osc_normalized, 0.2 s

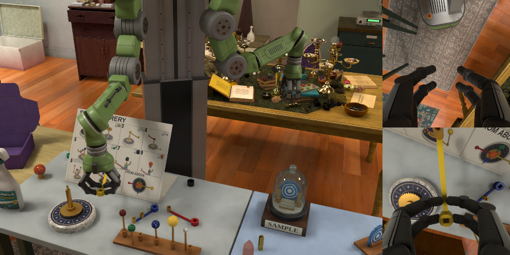R 401 -326 90, 0 0 -100, 20 98 0, 4, tips 18 -12 130, 18 8 131, -18 18 129, -18 -19 130. L 23 479 194, 0 0 -100, -98 18 0, 40, tips 18 28 147, 18 -28 147, -18 -28 147, -18 28 146. Base. Camera 1447 -259 847, -87 19 -46, 21 98 0

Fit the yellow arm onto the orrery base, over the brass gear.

[0.008, -0.067, 0.075, -0.003, 0.008, -0.405, 1.00, 0.000, 0.000, 0.000, 0.000, 0.000, 0.000, 0.000, 0.000, 0.000, 0.000, 0.000, 0.000, 0.000, 0.000, 0.000, 0.000, 0.000, 0.000, 0.36, 0.000, 0.000, 0.000, 0.000, 0.000, 0.000, 0.000, 0.000, 0.000, 0.000, 0.000, 0.000, 0.000, 0.000, 0.000]
